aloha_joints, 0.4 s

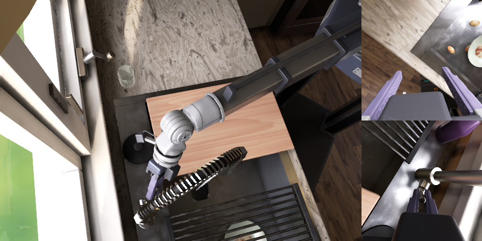R joints 29 156 159 23 -62 -111, 814 -492 100, 57 9 -82, 80 -26 54, 9. L joints 0 158 185 0 -90 0, 794 169 57, 0 0 -100, 0 -100 0, 80. Torso joints 736. Camera 876 -443 887, -34 -11 -93, -52 85 9
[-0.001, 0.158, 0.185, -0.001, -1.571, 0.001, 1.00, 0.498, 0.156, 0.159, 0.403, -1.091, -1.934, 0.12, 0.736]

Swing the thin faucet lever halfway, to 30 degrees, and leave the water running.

[0.000, 0.158, 0.185, -0.001, -1.571, 0.001, 1.00, 0.498, 0.156, 0.159, 0.408, -1.102, -1.941, 0.61, 0.736]
